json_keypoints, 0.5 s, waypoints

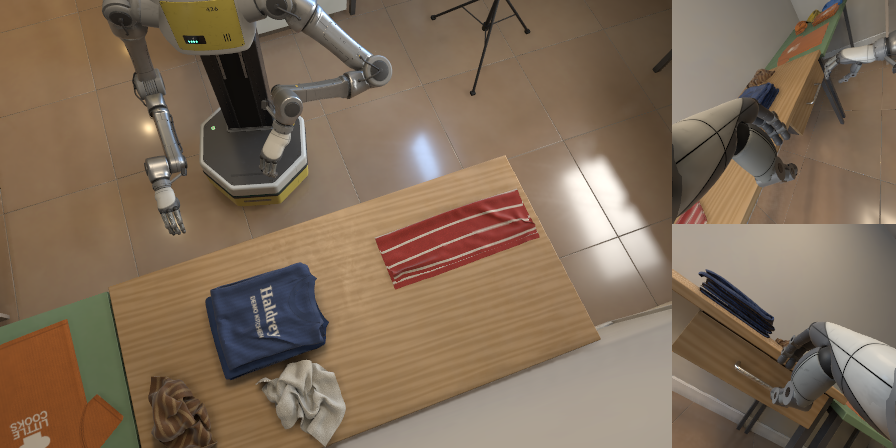R 632 -184 782, 68 18 -71, 68 19 71, 40, tips 14 23 134, 24 79 135, 7 79 135, -11 79 131. L 491 169 952, 7 -4 -100, -87 49 -8, 40, tips 14 -23 134, 25 -79 135, 6 -79 135, -12 -79 131. Base. Camera 1246 324 2459, -33 3 -94, 8 100 0
{"right": {"points": [549.9, -205.5, 866.4, 611.6, -189.1, 760.5, 652.3, -177.9, 802.7], "thumb": [14.1, 22.9, 133.7], "index": [24.5, 78.9, 135.3], "middle": [6.7, 78.8, 135.1], "ring": [-11.4, 79.0, 131.1]}, "left": {"points": [481.8, 174.0, 1071.1, 464.8, 183.6, 949.1, 516.3, 154.3, 954.1], "thumb": [14.1, -23.1, 133.8], "index": [24.7, -78.8, 135.0], "middle": [6.5, -78.8, 135.4], "ring": [-11.5, -79.4, 131.3]}, "base": [0.0, 0.0, 0.000]}

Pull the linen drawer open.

{"right": {"points": [592.0, -190.6, 792.9, 681.4, -165.7, 712.0, 706.4, -159.0, 760.1], "thumb": [14.5, 23.8, 133.7], "index": [24.4, 77.9, 135.3], "middle": [6.7, 76.6, 135.1], "ring": [-11.4, 78.0, 131.1]}, "left": {"points": [482.3, 174.4, 1070.9, 465.1, 184.0, 948.8, 516.7, 154.6, 953.8], "thumb": [14.2, -22.8, 133.9], "index": [24.7, -78.4, 135.1], "middle": [6.4, -78.7, 135.5], "ring": [-11.5, -79.2, 131.3]}, "base": [0.0, -0.1, 0.000]}
